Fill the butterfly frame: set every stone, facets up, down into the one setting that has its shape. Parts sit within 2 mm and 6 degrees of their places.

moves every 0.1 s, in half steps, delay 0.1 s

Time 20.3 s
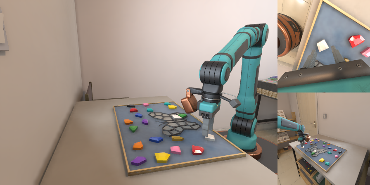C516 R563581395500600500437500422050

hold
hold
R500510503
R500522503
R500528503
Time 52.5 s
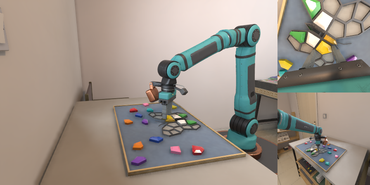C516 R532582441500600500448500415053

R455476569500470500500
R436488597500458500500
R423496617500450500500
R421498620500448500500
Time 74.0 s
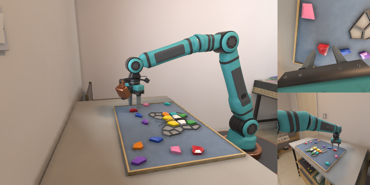C516 R490581470500600500569500427055

R503522500
hold
R501502499500500500460
R500498500500500500460
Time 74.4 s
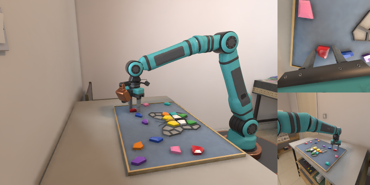C516 R491585469500600500569500427055

R501498501500500500460
R501498501500500500490
R503494500500500500490
R503476500500500500490
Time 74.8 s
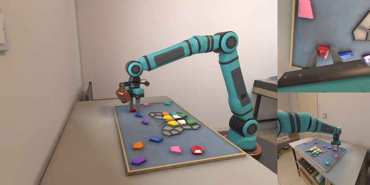C516 R491586470500600500569500427041

R504456498
R515442490500510500500
R530444477500522500500
R556462454500542500500
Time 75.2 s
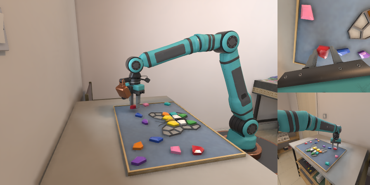C516 R492579469500600500567500426041

R582478436500560500500
R598492421500572500500
R603496418500576500500
R603498419500576500500
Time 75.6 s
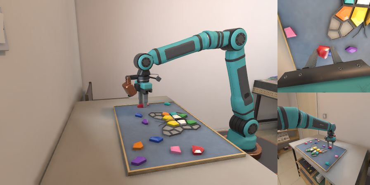C516 R504576458500600500538500408041

R600498420500574500500
R583504435500562500500
R562512453500546498500
R535520475498526498500
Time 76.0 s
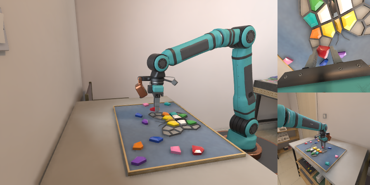C516 R520576446499600501499500400041

R518524489
R506516498498504500500
hold
hold
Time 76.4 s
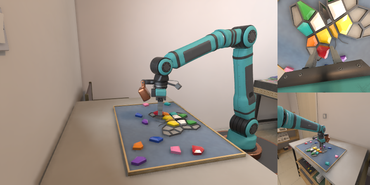C516 R523580443500600500490500400041

hold
R500498502
hold
hold
R500498504
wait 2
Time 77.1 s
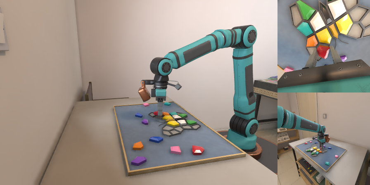C516 R523580443500600500490500400041

hold
hold
R502510500
R502520500
R500526500
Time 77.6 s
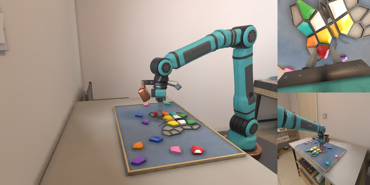C516 R523581443500600500490500400041

R500520502
R500512502
R502504502500500500510
R502500502500500500505
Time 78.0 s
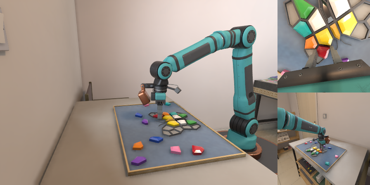C516 R523585443500600500490500400041

hold
hold
R502494500
R502476500
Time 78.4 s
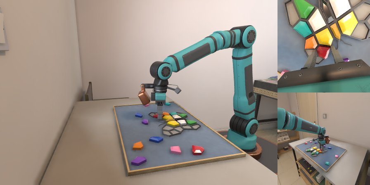C516 R523585444500600500490500400046

R494458503500494500500
R453452517500466500500
R405460533500434500520
R366484547500408500500
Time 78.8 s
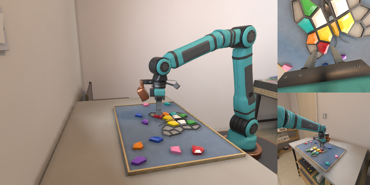C516 R519579445500600500500500400049

R359502548500404500500
R399514537500430502500
R448518520499462502500
R488512507
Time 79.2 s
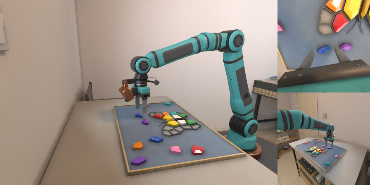C516 R498580452501600500547499412066

hold
hold
hold
hold
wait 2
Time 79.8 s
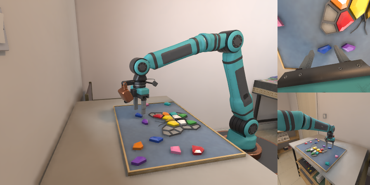C516 R497581452500600500549500413066

R503496499
R504496497
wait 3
R502510501
R502522501
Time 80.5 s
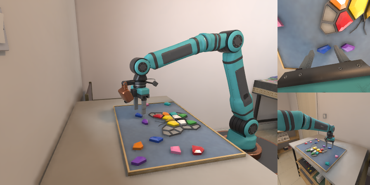C516 R498581452500600500549500413066

R502528501
R502522501
R502512501
R502502501500500500460
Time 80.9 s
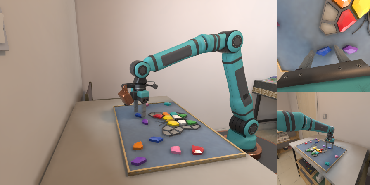C516 R498585452500600500549500413066

R502498501500500500460
R502496501500500500460
R502498501500500500490
R502494501500500500490
R503476499500500500490
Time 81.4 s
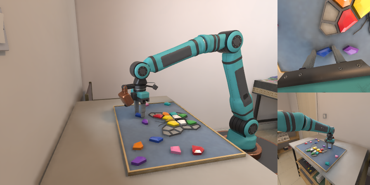C516 R498585452500600500549500413053

R504456500
R518442501500496500500
R539444504500490500500
R578460505500480500500
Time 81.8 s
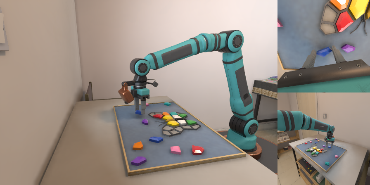C516 R498580452500600500549500413053

R610480507500472500500
R633492510500468500500
R640496509500466500500
R640498511500464500500
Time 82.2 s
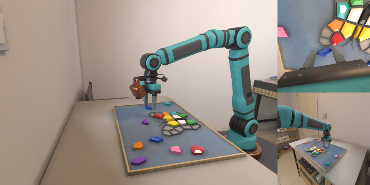C516 R514576453500600500561500421053

R640498511500464500500
R639498510500464500500
R636500509500466500500
R611506507500472497500
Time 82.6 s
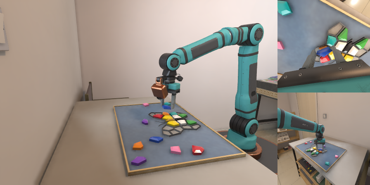C516 R537576454499600500576501435053

R583514507500480497500
R545520505
R521524503
R507516500500498500500
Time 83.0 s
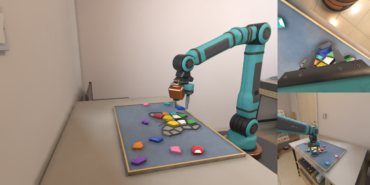C516 R553578455500600500584500446053

hold
hold
hold
R501510502
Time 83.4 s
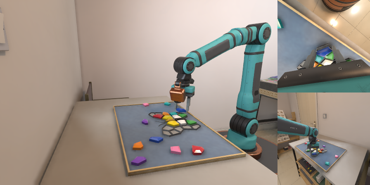C516 R553580455500600500585500447053

R501520502
R501526502
R501520502
R501512502
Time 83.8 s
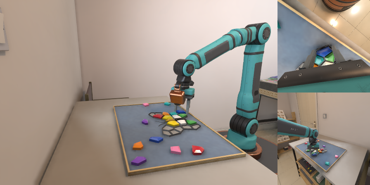C516 R553584455500600500585500447053

R501504502498500501510
R502500499500500500505
hold
hold
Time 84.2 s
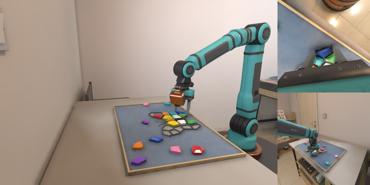C516 R553585455500600500585500447058

R501496502
R501478502
R500458504
R496450517498502501500
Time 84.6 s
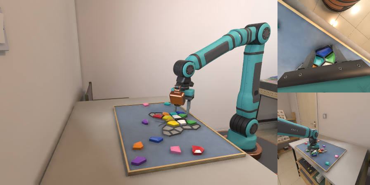C516 R553583455500600500585500447058

R492456536498506501492
R483474570500510500500
R474488600500514500500
R467496620500516500500
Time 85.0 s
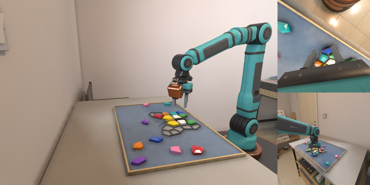C516 R551577462500600500583500444050

R464498627500516500500
R466498629501516502500
R467500624503516500500
R473504604503512500500
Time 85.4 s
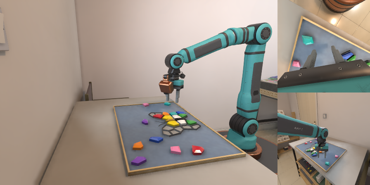C516 R545577483500600499577499436050

R480510575503510500500
R487518543
R496520520
R500514506
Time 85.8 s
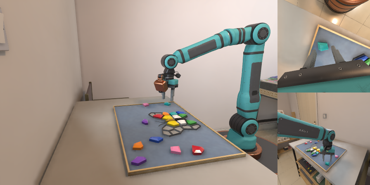C516 R542579496500600500573500432050

R503506500
hold
hold
hold
R503512500
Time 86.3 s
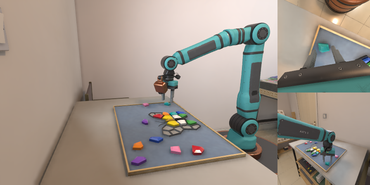C516 R542581496500600500573500432050

R503524500
R503528500
R500522500
hold
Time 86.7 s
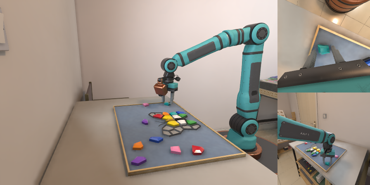C516 R542584496500600500573500432050

R503504500500498500460
R503498500500498500460
R503498500499500501460
R500498500499500501490
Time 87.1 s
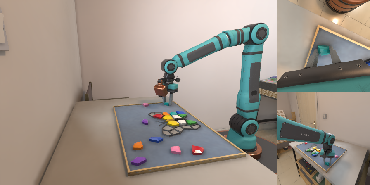C516 R542585496500600500574500433037

R500494500500500500490
R501476499500500500490
R502456496500502500500
R505444479500516500500
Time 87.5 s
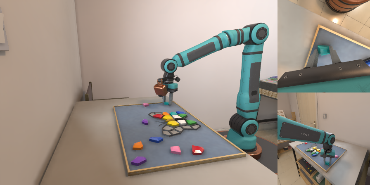C516 R542584496500600500574500433036

R506444456500534500500
R510462418500564500500
R513478386500588500500
R516492365500604500500
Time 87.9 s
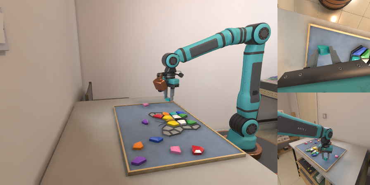C516 R543576487500600500556500417036

R515498358500610500500
R516498358497612501500
R516498356498612502500
R516498357498612500500
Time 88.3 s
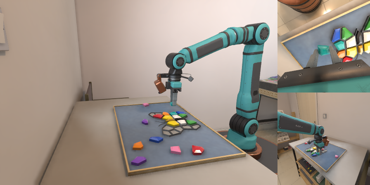C516 R545576464500600501496501400036

R517498357498612500500
R515498358498612501500
R516498355498614501500
R515498353499614498500
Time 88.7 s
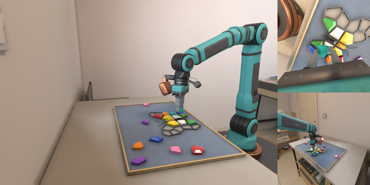C516 R547576440499600500437500423036

R515502369499602499500
R511510397498582499500
R509518435498554499500
R503524469
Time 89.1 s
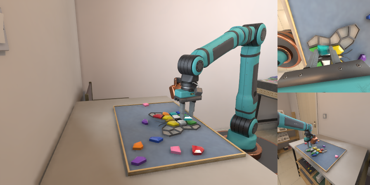C516 R550577419500600501405500469036

R503520490
hold
R501502502
hold
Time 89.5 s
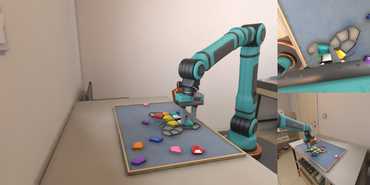C516 R550580416500600500403500476036

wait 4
R501498504
hold
hold
hold
R500498502
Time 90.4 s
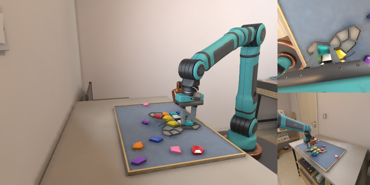C516 R550580416500600500403500476036

R500508502
R500520502500502500500
R502524500
R502522500
hold
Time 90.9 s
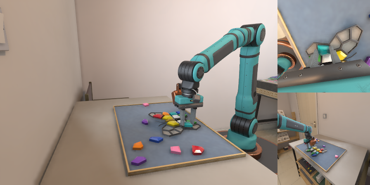C516 R550583416501600500403501476036

R501504502500500502510
R501500502500500502505
R501496502
R501476502
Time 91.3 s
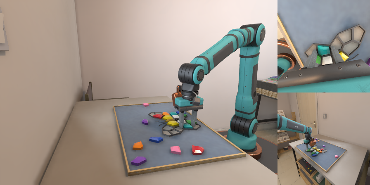C516 R550585416500600500403500477046

R498456500500498500500
R484450490500482500500
R464458477500462500506
R428476452500426500500
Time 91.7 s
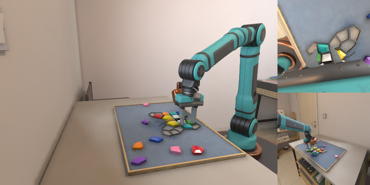C516 R549580416500600500403500475041

R398488433500396500500
R377496418500374500500
R368498413500366500500
R369498411500362500500
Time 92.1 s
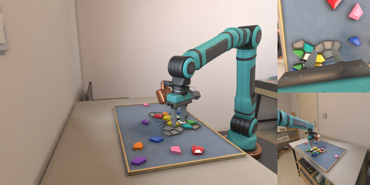C516 R534577406500600500429500430047

R370498412498362501500
R370498411498362501500
R373498415498368500500
R394504431498390500500
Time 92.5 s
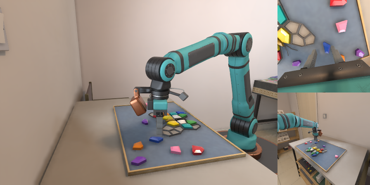C516 R512577391500600501501501400047

R423510449498420502500
R457516473497454501500
R483516489
R497512498
